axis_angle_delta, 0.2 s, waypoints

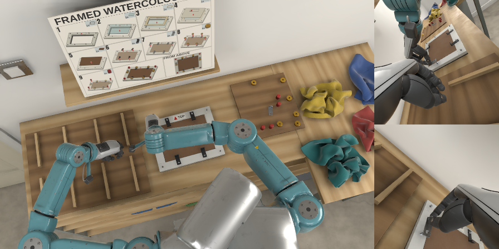R 545 132 874, 0 0 -100, 99 -13 0, 0, tips 15 41 124, 17 52 124, 7 45 63. L 473 291 909, 0 0 -100, -36 93 0, 5, tips 15 -37 125, 24 -57 125, 6 -57 126. Base. Camera 65 119 2159, 35 -9 -93, -25 -97 0

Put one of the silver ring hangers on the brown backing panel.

right position: -0.3 0.3 -0.6; rotation: -0.36 -0.93 0.01 2.5; thumb: 0.3 0.9 -0.3; index: 0.1 -0.7 -0.2; middle: 0.0 0.0 0.0
left position: -0.1 0.0 -0.1; gripper: 0.5; thumb: 0.0 0.1 0.0; index: 0.0 0.0 0.0; middle: 0.0 0.0 0.0
base: 0.0 0.0 0.0
